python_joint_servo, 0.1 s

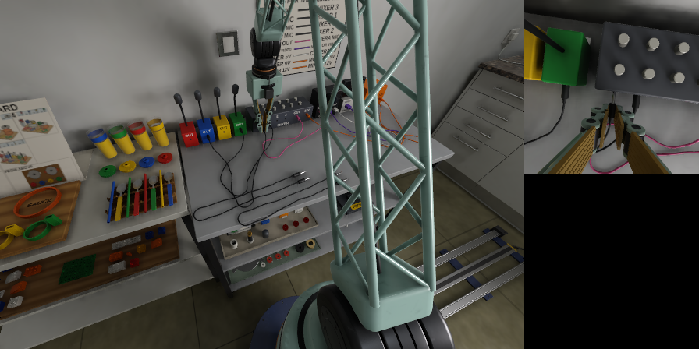R joints 9 35 103 0 39 -8, 793 -120 59, 6 0 -100, -2 -100 0, 12. Torso joints 29. Base. Head -22 47. Camera 53 180 607, 63 -25 -74, -37 -93 0
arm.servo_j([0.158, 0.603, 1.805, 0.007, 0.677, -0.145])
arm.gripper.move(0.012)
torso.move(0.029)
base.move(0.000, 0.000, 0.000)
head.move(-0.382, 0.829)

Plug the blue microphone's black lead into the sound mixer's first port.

arm.servo_j([0.156, 0.615, 1.782, 0.007, 0.682, -0.144])
arm.gripper.move(0.006)
